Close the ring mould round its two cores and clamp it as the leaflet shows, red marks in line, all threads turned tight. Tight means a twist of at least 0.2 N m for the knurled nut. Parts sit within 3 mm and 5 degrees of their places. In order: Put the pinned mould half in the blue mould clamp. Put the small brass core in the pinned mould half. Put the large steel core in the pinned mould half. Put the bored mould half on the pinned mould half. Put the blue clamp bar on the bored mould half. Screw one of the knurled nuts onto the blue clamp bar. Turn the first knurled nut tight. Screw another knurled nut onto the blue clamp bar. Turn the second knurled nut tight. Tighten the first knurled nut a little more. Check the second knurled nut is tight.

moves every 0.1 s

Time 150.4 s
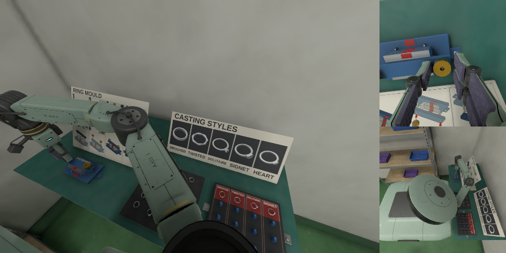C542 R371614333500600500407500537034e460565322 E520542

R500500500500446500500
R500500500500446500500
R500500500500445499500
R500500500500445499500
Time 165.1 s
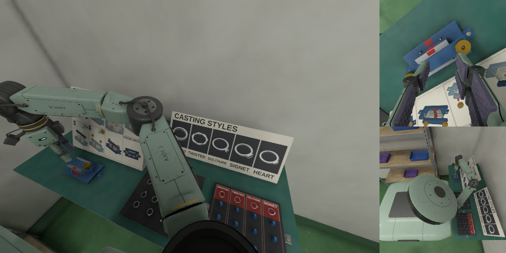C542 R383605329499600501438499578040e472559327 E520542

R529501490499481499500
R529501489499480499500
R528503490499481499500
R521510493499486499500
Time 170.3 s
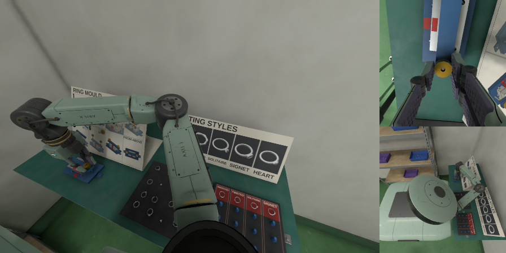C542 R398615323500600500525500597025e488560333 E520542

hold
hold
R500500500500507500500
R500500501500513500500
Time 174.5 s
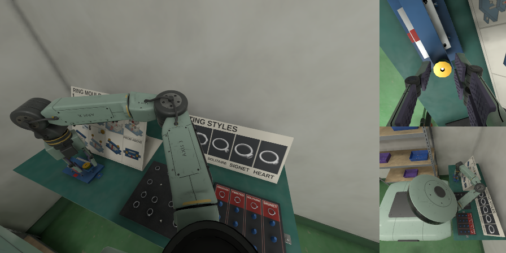C542 R398615323500600500570500571036e488557332 E520542

hold
hold
R500490500
R497481501500500500504
R484479505
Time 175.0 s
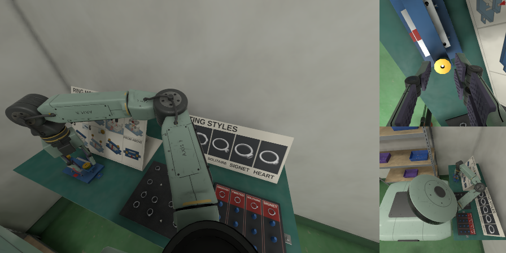C542 R398610323500600500570500571038e487555331 E520542

R470483511
R459491515
R455498516
R457502515
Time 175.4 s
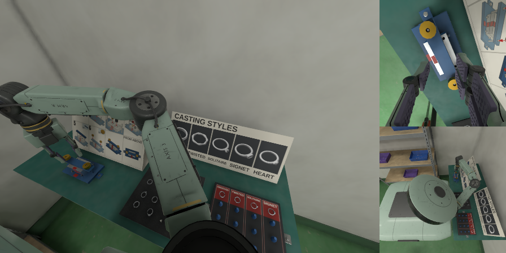C542 R382606329501600499570500572040e471555326 E520542

R463505513
R476511508
R489517504
R496519503
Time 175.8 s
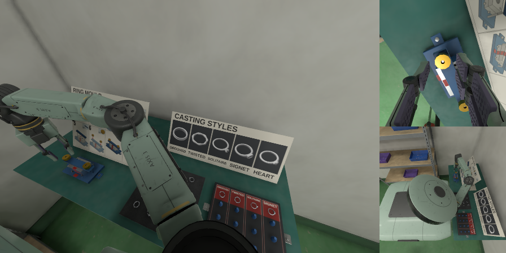C542 R371610333501600500570500571040e460559320 E520542

R499516501
R500510500
hold
hold
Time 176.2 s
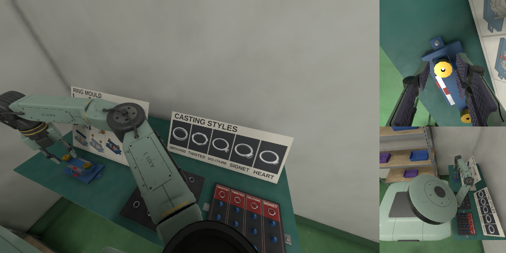C542 R371615333500600500570500571040e460561321 E520542

R500500500500500501460
hold
R500500500500500500500
hold
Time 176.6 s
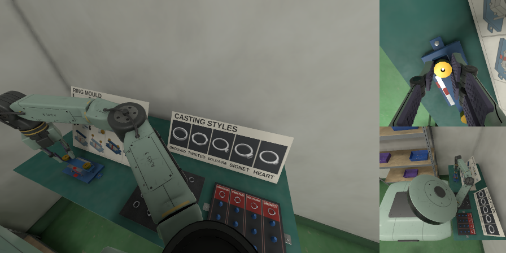C542 R371615333500600500570500571026e460561321 E520542

hold
hold
hold
hold
R502500499
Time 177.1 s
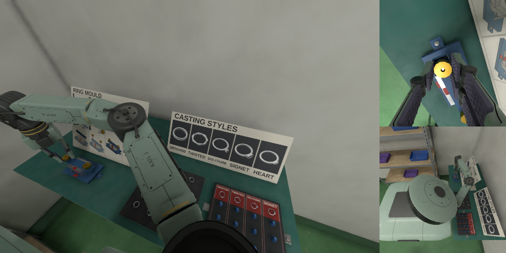C542 R371615333500600500570500572025e460561321 E520542

R503500497
R504500496500502499500
R505500495499505499500
R505500495499509499500
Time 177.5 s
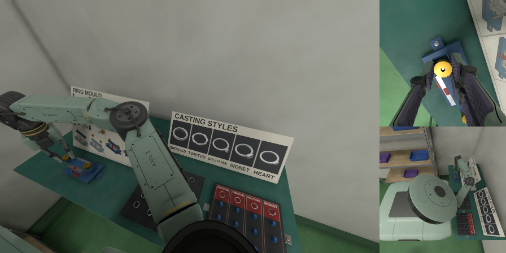C542 R371614333499600501572500570025e462560322 E520542

R505500494499513499500
R504500495498515498500
R503500495498516498500
R502500496499516498500
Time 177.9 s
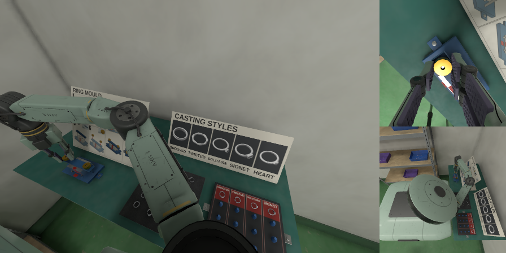C542 R372615332499600501585500553026e462560322 E520542

R501500496499516499500
R501500496498515499500
R502500495498513499500
R502500495499511499500
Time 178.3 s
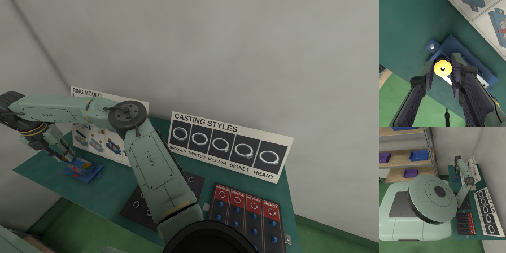C542 R371614332499600501594500535025e462559321 E520542

R502500494499508499500
R502500494498505499500
R502500494498503499500
hold
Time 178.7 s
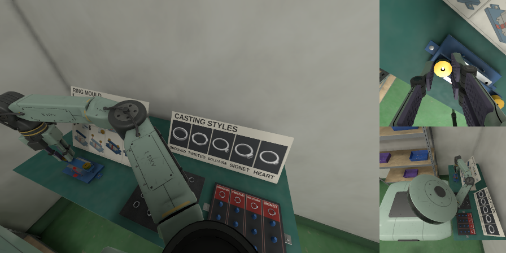C542 R371614332499600502596500528025e462559321 E520542

hold
R502500493498505499500
R501500493498509499500
R501500493498512499500
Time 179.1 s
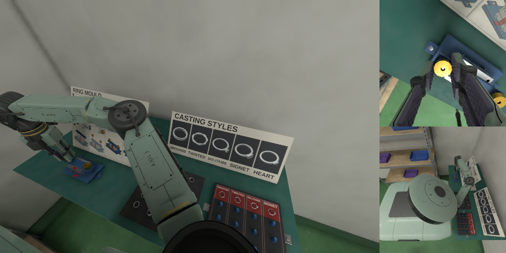C542 R371614332499600502598500521025e461559321 E520542

R501500494498512499500
R500500494498511499500
R500500495498510499500
R500500495499506500500
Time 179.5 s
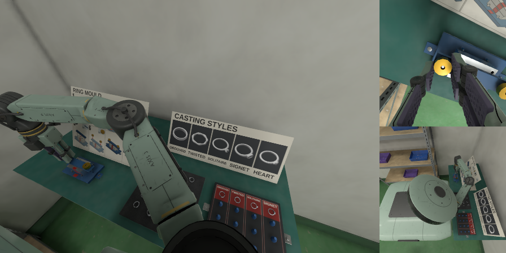C542 R371614332500600501600500505026e461559321 E520542

hold
hold
R500500499498500500512
R500500501
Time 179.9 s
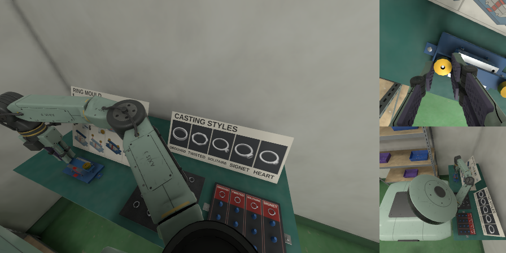C542 R371615332500600501600500503026e461559321 E520542

R500500502
hold
hold
hold
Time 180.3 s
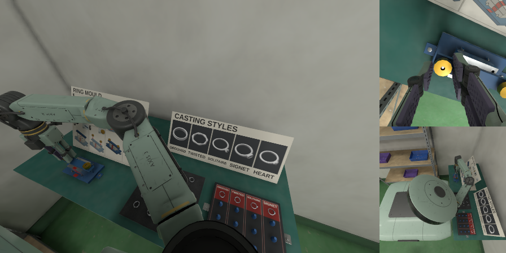C542 R371615332500600500600500503034e461559321 E520542

hold
hold
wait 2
R502489499
R506477497501500500532
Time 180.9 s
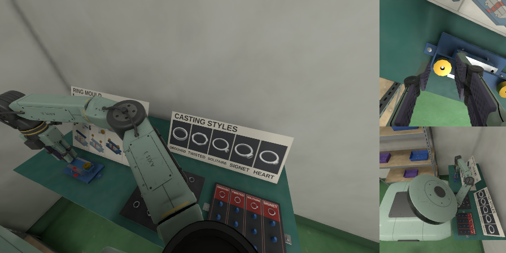C542 R371613332500600500600500503038e461558321 E520542

R517468491
R528464486
R533461484
R534462484499500499500
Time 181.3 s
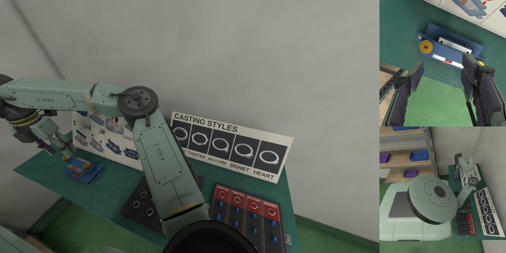C542 R381598327499600501600501503062e471549324 E520542

R528470486
R518480490
R509490495
hold
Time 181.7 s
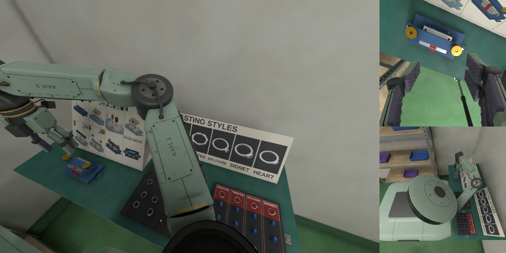C542 R390588323500600501600500503070e479543324 E520542

hold
hold
hold
hold
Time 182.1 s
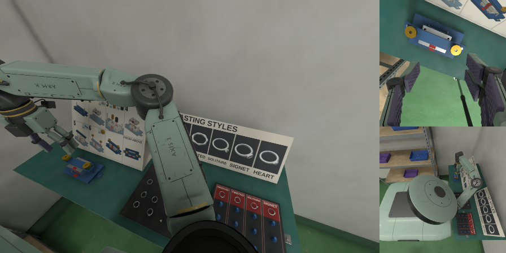C542 R390588323500600500600500503070e479543324 E520542

hold
hold
hold
hold
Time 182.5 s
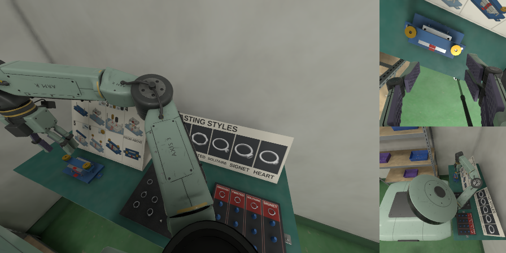C542 R390588323500600500600500503070e479543324 E520542

hold
hold
hold
hold
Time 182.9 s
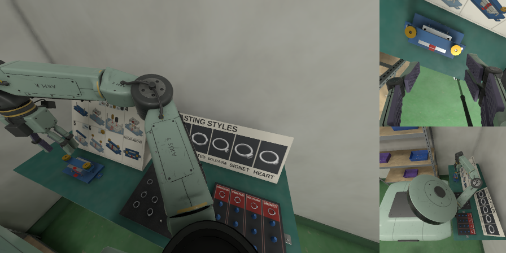C542 R390588323500600500600500503070e479543324 E520542

done
